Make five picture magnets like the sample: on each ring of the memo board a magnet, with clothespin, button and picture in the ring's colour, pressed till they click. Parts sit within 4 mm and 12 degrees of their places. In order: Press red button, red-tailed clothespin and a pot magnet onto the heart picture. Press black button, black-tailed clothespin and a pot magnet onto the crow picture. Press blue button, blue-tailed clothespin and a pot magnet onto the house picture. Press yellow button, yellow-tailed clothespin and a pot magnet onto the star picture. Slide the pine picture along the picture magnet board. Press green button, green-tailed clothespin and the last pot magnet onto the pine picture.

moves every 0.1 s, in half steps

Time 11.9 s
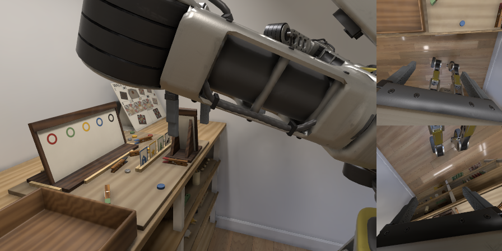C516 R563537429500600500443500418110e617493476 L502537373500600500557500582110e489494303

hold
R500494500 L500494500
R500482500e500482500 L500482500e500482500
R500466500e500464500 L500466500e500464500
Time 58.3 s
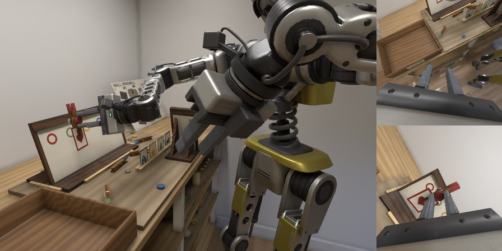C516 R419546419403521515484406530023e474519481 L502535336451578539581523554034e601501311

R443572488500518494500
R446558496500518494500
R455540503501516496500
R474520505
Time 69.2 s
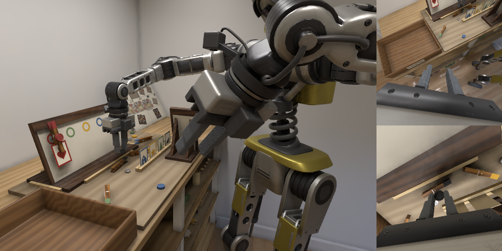C516 R440583448500600500550500586023e475512508 L502535336451578539581523554034e601501311

R491510486
hold
hold
hold
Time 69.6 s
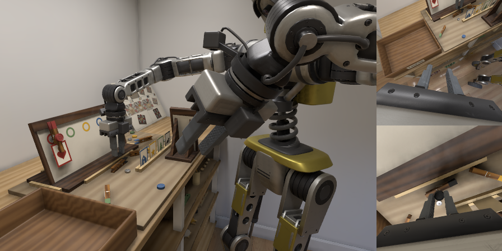C516 R439585446500600500548500588023e475512506 L502535336451578539581523554034e601501311

R501512502
R501524504
R501528502
R500524500501500502500
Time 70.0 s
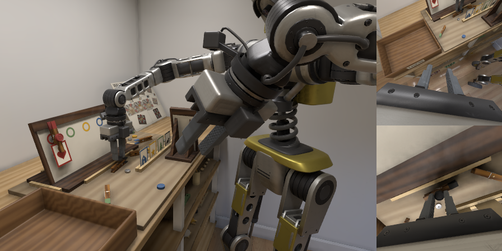C516 R439589447500600500548500588023e475514506 L502535336451578539581523554034e601501311

R500520500
R500520500
R500524500
R503528501
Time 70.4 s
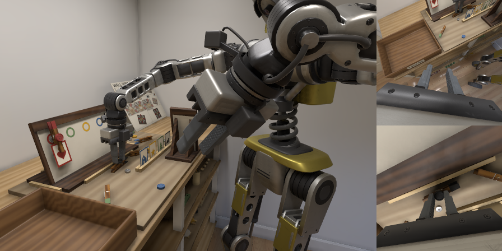C516 R439592447499600500548501588023e475515505 L503535336451578539581524554034e601501311

R503530501
R501524502
R501502502
R503480501
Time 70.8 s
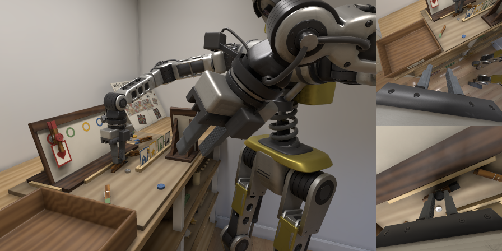C516 R439591447499600500548500588023e475515505 L502535336452578539581523554034e601501311

R502476499
R502484499
R500496500
hold
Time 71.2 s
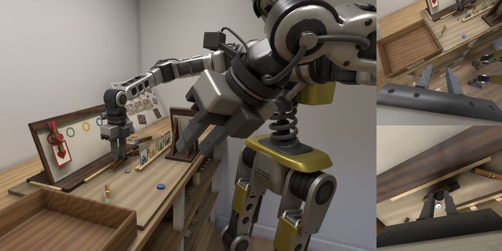C516 R439588447499600500548500588023e475514506 L502535336451578539581523554034e601501311

hold
hold
R503482503500490500500
R506464506500478500500
R515450514500470500500e502470525
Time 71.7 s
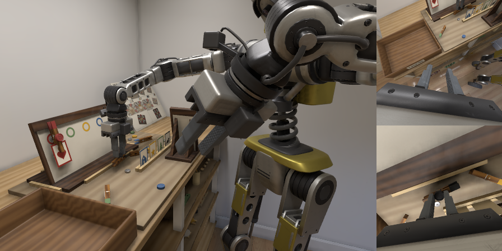C516 R439585447499600500541500591023e475512508 L502535336451578539581523554034e601501311

R524446519502466499500
R519458519500466500500
R513476512499470498500
R506490506499482498500
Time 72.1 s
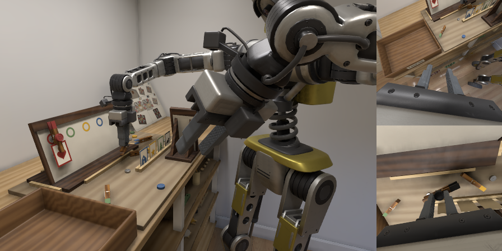C516 R444576451499600500518500598023e477508514 L502535336451578539581523554034e601501311

hold
hold
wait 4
R500502500
hold
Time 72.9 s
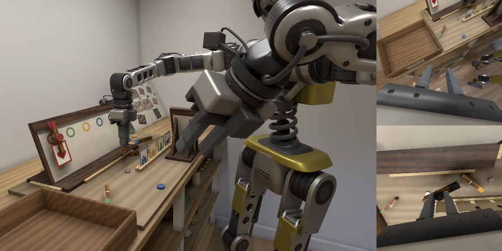C516 R444576451500600500515500599023e477507514 L502535336451578539581523554034e601501311

hold
hold
B500500496
B500500486
R500500500 B500500472
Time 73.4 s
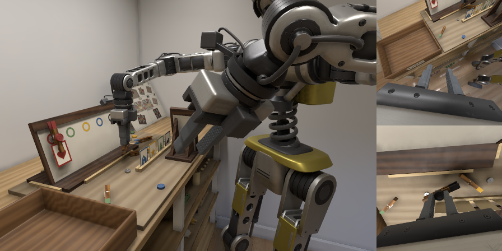C516 R444576453500600500517500599023e478508516 L501535337452578540582523553034e598501311

R501500502 L499500503 B500500458
B500500446
R499500503 L499500503 B500500436
B500500430
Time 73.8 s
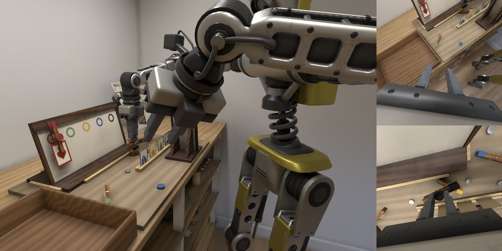C516 R447576474500600500532500595023e491508531 L485535351459578547589523539034e578501310

R501500502 L498500501 B500500427
B500500428
B500500431
B500500438
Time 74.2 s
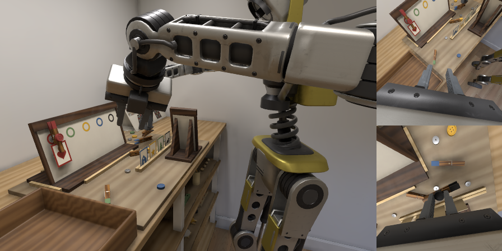C516 R458576503500600500552500586023e513508548 L468535374470578554595523519034e549501314

B500500448
R499500498502500499500 B500500460
L501500497 B500500474
B500500489
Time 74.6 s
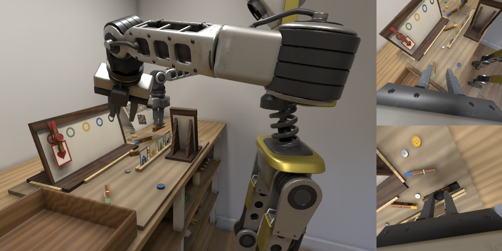C516 R467576518500600500562500578023e526508556 L461535389477578558597523507034e534501319

R499498496 L501500497
L501500497
hold
hold
